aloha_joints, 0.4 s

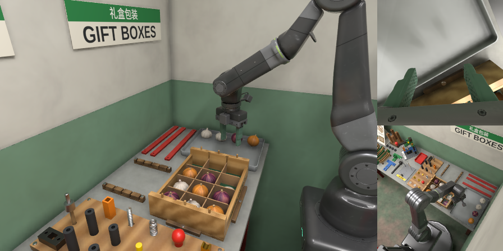R joints 10 26 100 -2 57 109, 441 -139 102, -5 -2 -100, -88 47 4, 62. Torso joints 387. Base. Camera 291 637 499, 35 -85 -40, -92 -38 0
[0.171, 0.458, 1.740, -0.040, 0.991, 1.906, 0.57, 0.387, 0.000, 0.000, 0.000]

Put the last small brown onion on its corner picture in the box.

[0.451, 0.501, 1.715, -0.088, 0.982, 1.699, 0.57, 0.387, 0.000, 0.000, 0.000]
